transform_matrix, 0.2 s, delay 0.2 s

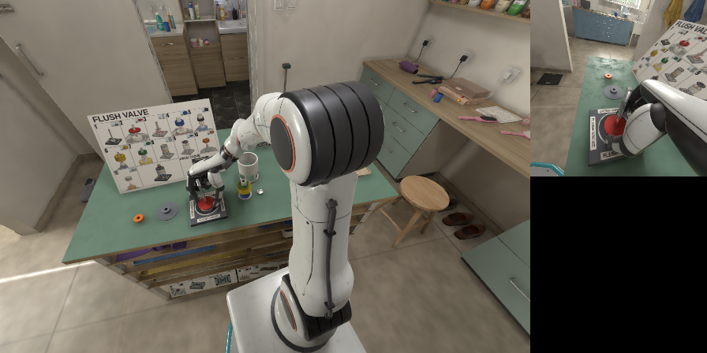R 485 173 43, -30 22 -93, 57 82 0, 33, tips 22 29 177, 21 102 178, 9 64 89, -14 61 80, -31 59 72. Camera 14 128 647, 62 -25 -75, -37 -93 0
matrix: -0.763 0.570 -0.304 0.485 0.528 0.822 0.216 0.173 0.373 0.004 -0.928 0.043; gripper: 0.033; thumb: 0.022 0.029 0.177; index: 0.021 0.102 0.178; middle: 0.009 0.064 0.089; ring: -0.014 0.061 0.080; little: -0.031 0.059 0.072

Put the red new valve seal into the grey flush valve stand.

matrix: -0.763 0.570 -0.304 0.485 0.528 0.822 0.216 0.173 0.373 0.004 -0.928 0.046; gripper: 0.036; thumb: 0.021 0.026 0.177; index: 0.021 0.104 0.178; ring: -0.014 0.061 0.079; little: -0.030 0.059 0.073
